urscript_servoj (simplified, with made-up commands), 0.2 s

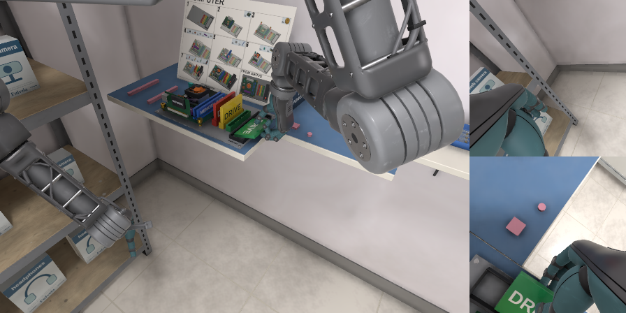R joints -29 30 -7 119 28 -79 135, 301 -244 914, 31 64 -70, -31 -63 -71, 22, tips 15 28 124, 24 65 125, 6 65 125, -10 41 66. L joints -9 7 -83 44 -48 -63 145, 75 112 632, -1 0 -100, -88 -48 1, 96, tips 15 12 123, 21 -106 124, 4 -106 125, -13 -107 122. Torso joints 577. Camera -371 -267 1364, 76 11 -64, 15 -99 0
right: servoj([-0.5036, 0.5154, -0.1290, 2.0818, 0.4867, -1.3733, 2.3576])
right: rq_move(197)
right: set_thumb([0.015, 0.028, 0.124])
right: set_index([0.024, 0.065, 0.125])
right: set_middle([0.006, 0.065, 0.125])
right: set_ring([-0.010, 0.041, 0.066])
left: servoj([-0.1525, 0.1267, -1.4406, 0.7718, -0.8308, -1.0984, 2.5293])
left: rq_move(0)
left: set_thumb([0.015, 0.012, 0.123])
left: set_index([0.021, -0.106, 0.124])
left: set_middle([0.004, -0.106, 0.125])
left: set_ring([-0.013, -0.107, 0.122])
set_torso([0.577])

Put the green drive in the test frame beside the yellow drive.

right: servoj([-0.4977, 0.5135, -0.1297, 2.1139, 0.4834, -1.4080, 2.3725])
right: set_index([0.024, 0.065, 0.126])
